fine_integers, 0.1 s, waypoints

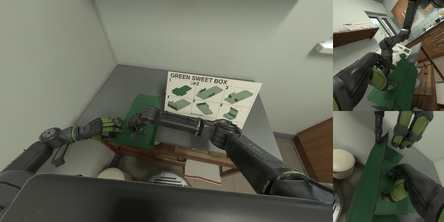R 361 189 838, -1 -5 -100, 35 93 -5, 53, tips 15 13 124, 21 81 125, 4 81 125, -12 82 122, -28 83 109. L 294 257 935, 26 -65 -71, -27 66 -70, 53, tips 16 -13 125, 21 -81 125, 4 -81 125, -12 -82 122, -27 -84 109. Base. Head 5 55. Camera 92 9 1434, 57 5 -82, 9 -100 0
36051,18938,83786,-5640,-30871,778,5322,1491,1280,12420,2108,8117,12507,408,8087,12509,-1243,8153,12174,-2752,8329,10914,29388,25676,93497,-5389,27288,-11190,5274,1572,-1306,12494,2084,-8084,12522,429,-8077,12521,-1250,-8161,12152,-2737,-8351,10948,0,0,0,864,9605

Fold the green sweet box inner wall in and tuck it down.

35989,18652,83297,-5655,-30848,1071,5481,1580,1339,12421,2115,8339,12527,400,8195,12579,-1248,8152,12173,-2748,8401,10873,24880,26644,92106,-4158,27728,-11399,5244,1364,-1469,12368,2082,-8102,12523,431,-8088,12520,-1252,-8095,12153,-2709,-8387,10883,-23,-17,1,765,9596
